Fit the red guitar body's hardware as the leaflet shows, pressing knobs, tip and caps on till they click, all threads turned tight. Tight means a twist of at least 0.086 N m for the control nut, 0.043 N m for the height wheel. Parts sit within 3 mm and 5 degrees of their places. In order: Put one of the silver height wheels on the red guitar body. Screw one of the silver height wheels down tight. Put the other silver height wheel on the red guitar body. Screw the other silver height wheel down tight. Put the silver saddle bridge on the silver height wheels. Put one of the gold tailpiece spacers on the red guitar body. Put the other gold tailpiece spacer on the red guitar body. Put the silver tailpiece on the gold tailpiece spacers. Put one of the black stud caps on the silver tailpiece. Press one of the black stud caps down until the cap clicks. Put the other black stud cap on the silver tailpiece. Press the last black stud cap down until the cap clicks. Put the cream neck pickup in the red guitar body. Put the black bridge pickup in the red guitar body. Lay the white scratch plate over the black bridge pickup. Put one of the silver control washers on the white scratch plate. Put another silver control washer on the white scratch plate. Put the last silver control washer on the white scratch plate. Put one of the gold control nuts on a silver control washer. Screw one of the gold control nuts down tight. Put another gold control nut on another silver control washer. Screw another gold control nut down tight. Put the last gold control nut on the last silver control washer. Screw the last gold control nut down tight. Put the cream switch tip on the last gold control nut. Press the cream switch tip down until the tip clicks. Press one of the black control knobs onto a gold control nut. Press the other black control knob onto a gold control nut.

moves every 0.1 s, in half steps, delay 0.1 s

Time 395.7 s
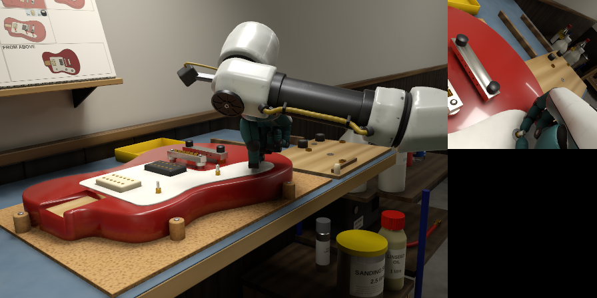C514 R516548425500600500529500596001t516534606i519556608m506545565r490542558l478541552e579517366

hold
hold
hold
R498496500
R496494501
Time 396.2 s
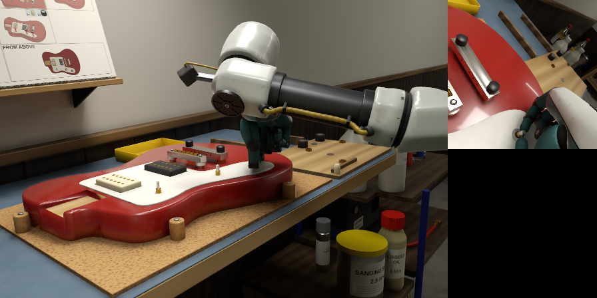C514 R516548425500600500529500596001t516534606i519556608m506544564r490542557l478541552e579517366

R496498501
R496502501
R498496500
hold
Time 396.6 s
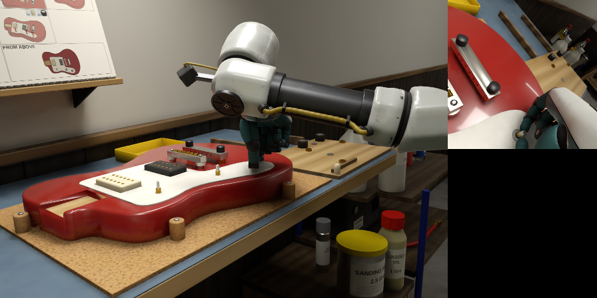C514 R516548425500600500529500596001t516534606i519556608m506544564r490542557l478541552e579517366

hold
hold
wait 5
R498496498
R500496498
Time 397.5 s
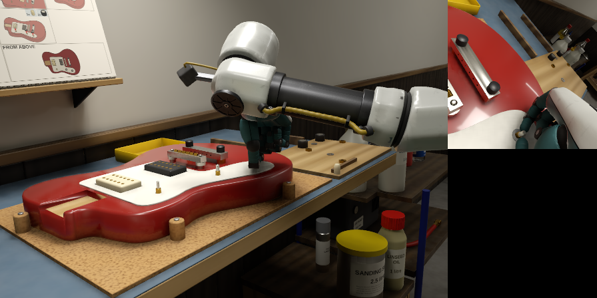C514 R516548425500600500529500596001t516534606i519556608m506544564r490542557l478541552e579517366

hold
hold
Rt500502499i500498499
Rt499500500i500500501
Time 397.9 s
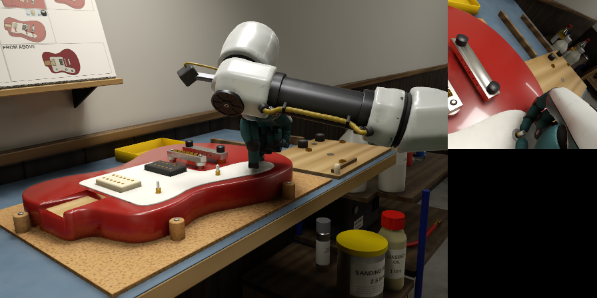C514 R516548425500600500529500596001t516534606i519556608m506544564r490542557l478541552e579517366

Rt500498500i500502500
Rt501495501i500505500
Rt501492501i499509499m500499503r500500502l500500501
Rt501496500i499507500m500499506r500500503l500499504
